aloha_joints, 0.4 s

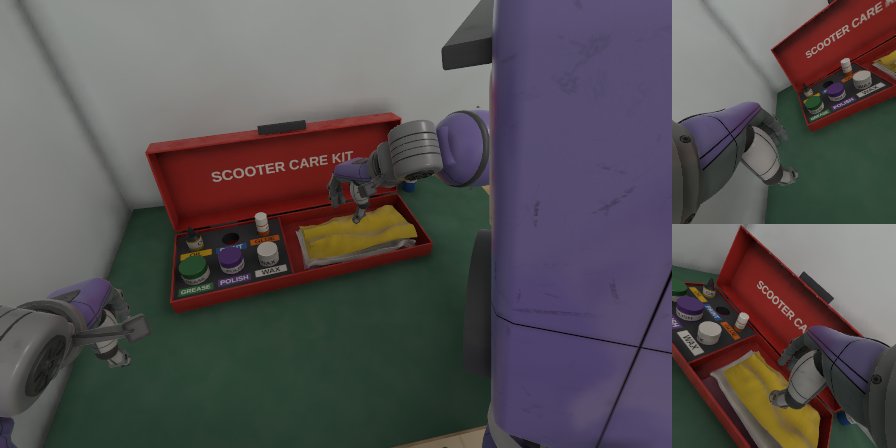R joints 139 49 -83 121 -116 86 -108, 551 -131 123, 11 0 -99, 99 -1 11, 41, tips 15 18 124, 24 75 125, 6 75 125, -10 40 66. L joints 137 78 -75 121 81 -75 35, 509 285 142, 9 -2 -100, -98 17 -9, 43, tips 14 -17 124, 21 -76 125, 4 -76 125, -13 -77 122. Torso joints 249. Base. Camera 163 197 550, 58 -45 -68, -61 -79 0
[2.394, 1.368, -1.303, 2.114, 1.422, -1.316, 0.608, 0.45, 0.014, -0.017, 0.124, 0.021, -0.076, 0.125, 0.004, -0.076, 0.125, -0.013, -0.077, 0.122, 2.432, 0.853, -1.447, 2.103, -2.022, 1.504, -1.893, 0.43, 0.015, 0.018, 0.124, 0.024, 0.075, 0.125, 0.006, 0.075, 0.125, -0.010, 0.040, 0.066, 0.249, 0.000, 0.000, 0.000]

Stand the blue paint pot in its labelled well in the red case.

[2.397, 1.366, -1.301, 2.114, 1.423, -1.320, 0.608, 0.45, 0.015, -0.017, 0.124, 0.021, -0.076, 0.125, 0.004, -0.076, 0.125, -0.013, -0.077, 0.122, 2.457, 1.053, -1.467, 2.198, -2.035, 1.490, -1.923, 0.43, 0.015, 0.018, 0.124, 0.024, 0.075, 0.125, 0.006, 0.075, 0.125, -0.010, 0.040, 0.066, 0.248, 0.000, 0.000, 0.000]
